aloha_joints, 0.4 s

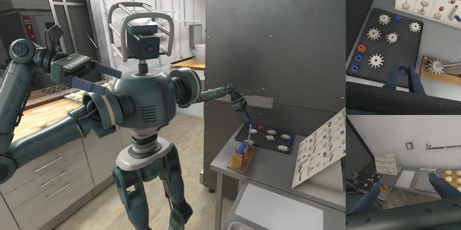R joints 43 78 42 134 -52 87 31, 230 -243 553, 67 64 -37, 67 -74 -8, 110. L joints -49 30 71 117 -111 75 -17, 207 597 138, 54 15 -83, 26 -97 0, 21. Torso joints 487. Base. Camera 721 -463 677, -68 60 -41, 68 73 -5
[-0.855, 0.519, 1.233, 2.044, -1.933, 1.312, -0.292, 0.19, 0.745, 1.358, 0.738, 2.342, -0.910, 1.517, 0.546, 1.00, 0.487, 0.000, 0.000, 0.000]

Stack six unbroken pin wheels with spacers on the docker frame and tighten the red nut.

[-0.851, 0.644, 1.255, 2.211, -1.833, 1.430, -0.181, 0.00, 0.745, 1.358, 0.738, 2.342, -0.910, 1.516, 0.545, 1.00, 0.487, 0.000, 0.000, 0.000]
